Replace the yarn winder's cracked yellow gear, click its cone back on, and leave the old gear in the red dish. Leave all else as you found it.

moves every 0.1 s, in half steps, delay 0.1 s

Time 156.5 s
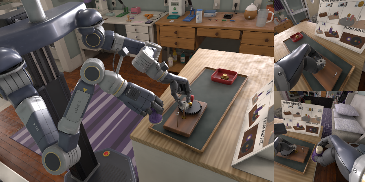C534 R501614383532586539578500437028t513525624i524567625m506569625r490543556l478541551e426633359 L533637414520588458410500457008t515470624i516439625m507455563r490458556l478458551e509619502

L502508505498506499500
L502512505497514501500
L502514505499514502500e509490480
Rt508543480 L501516503499510502500e512488475
L501518503
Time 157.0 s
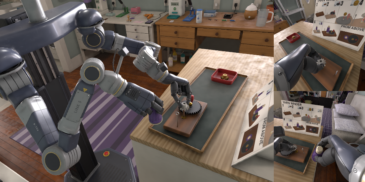C534 R501614383532586539578500437028t512525624i524567625m506569625r490543556l478541551e426633359 L533640413516588455406499465008t515470624i516439625m507455563r490458556l478458551e508620506

L500518504500502500500
hold
L502506505
hold
hold
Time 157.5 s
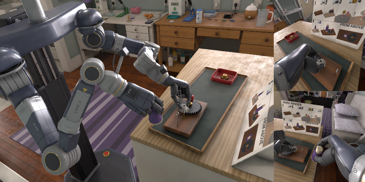C534 R501614383532586539578500437028t513525624i524567625m506569625r490543556l478541551e426633359 L533642413515588455406499466008t515470624i516439625m507455563r490458556l478458551e507621507

hold
L503514504
L500526504
L502532505
Rt509543480 L503532504
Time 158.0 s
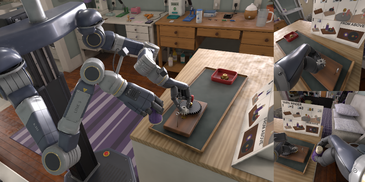C534 R501614383532586539578500437028t513525624i524567625m506569625r490543556l478541551e426633359 L533646413515588455406499466008t515470624i516439625m507455563r490458556l478458551e506623508

L502528505
L502524505
L503520504e513494464
L501518503
hold
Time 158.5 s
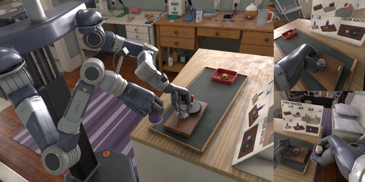C534 R501614383532586539578500437028t516525624i524567625m506568625r490543556l478541551e426633359 L533651413516588455406499466008t515470624i516439625m507455563r490458556l478458551e504625509

L502506505
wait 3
Lt501490497i501509497
Lt499500500i500501500
L503502504t500502500i500499500
Lt500502500i500497500
Lt500503500i500496500
Rt505543480 Lt500507500i500491500m500500502r500501502l500501501
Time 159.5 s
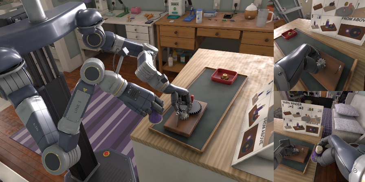C534 R501614383532586539578500437028t516525624i524567625m506568625r490543556l478541551e426633359 L533651413515588455406499466013t515473624i515436625m507455563r490458556l478458551e504625509

Lt500507500i500492500m500501507r500503503l501503503
R503502506 L500500504t500505500i500494500m499501508r500502506l500501504
R513502514 L499486506m499501507r500501504l501501503
R527502526497500501500 L501470507m500500505r500500503l500499504
R543502542496500503500 L500454509m500500502r500500502l501501504e530470455
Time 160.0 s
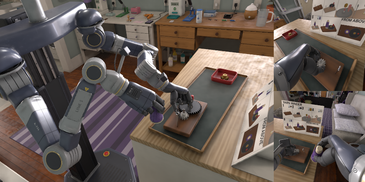C534 R504615385532586539578499437028t515525624i524567625m506568625r490543556l478541551e428632360 L533648414515588455406499466023t515480624i515428625m506457572r490460562l478460555e505624508

R557504557494500503500 L498442515500502500500m500500502r500500502l501501504e531464460
R566504567492500502500 L492450539500506500500r500500502e518474487
R571504570492500502500 L484468565498510499500r500500502e502486522
R572504572494500503500 L479490587498516499500r500500502e481498554
R568506570494500503500 L474506595498518499500e462506573
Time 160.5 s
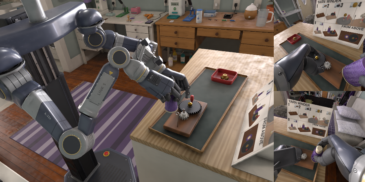C534 R521615401529590533578498437028t515525624i524567625m506568625r490543556l478541551e443623368 L529636426513587453404500473023t515480624i515427625m506457574r490460565l479461559e502621521

R562516562495500502500 L474514595498518499500e447506574
R552528550496500500500 L476514588498516499500e445502565
R533540532 L482512568499512502500
R515546518498500499500 L490510547499508502500
R508542507 L495508525
